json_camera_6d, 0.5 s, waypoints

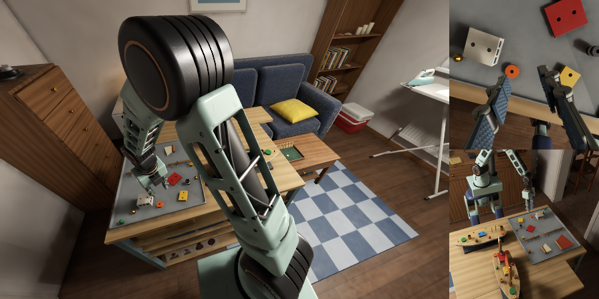R -283 171 665, -12 61 78, 69 -51 51, 42. Base. Head -16 45. Camera 1533, 0 -71 -71
{"arm": {"position": [-0.283, 0.171, 0.665], "rotation": [-0.716, -0.599, 0.359, 0.688, -0.515, 0.512], "gripper": 0.042}, "base": [0.000, 0.000, 0.000], "head": [-0.277, 0.785]}

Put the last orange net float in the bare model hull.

{"arm": {"position": [-0.307, 0.222, 0.691], "rotation": [-0.715, -0.597, 0.363, 0.689, -0.515, 0.511], "gripper": 0.042}, "base": [0.000, 0.000, 0.000], "head": [-0.276, 0.784]}
